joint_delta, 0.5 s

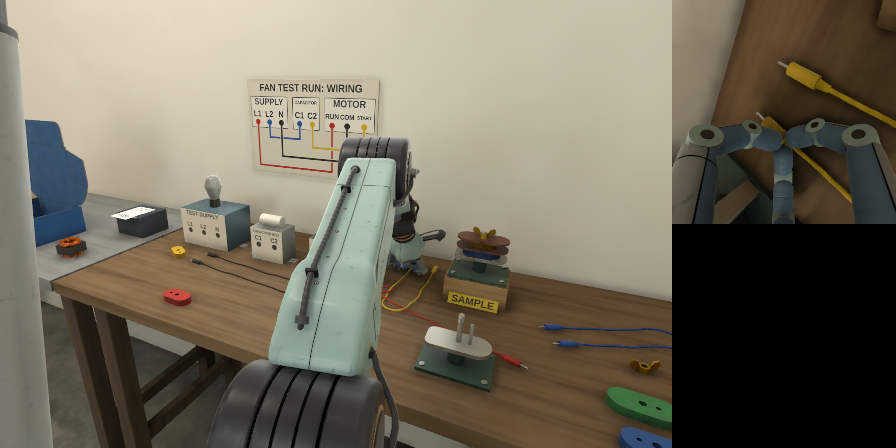R joints 9 49 62 -18 27 -149, 737 -157 6, 49 -24 -84, -75 36 -55, 6, tips 0 -11 130, 10 5 133, -9 5 132. Torso joints 149. Base. Camera -268 -50 489, 94 10 -34, 11 -99 1

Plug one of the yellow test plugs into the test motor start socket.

R495398582505522496494t500504499i492497495m507497496
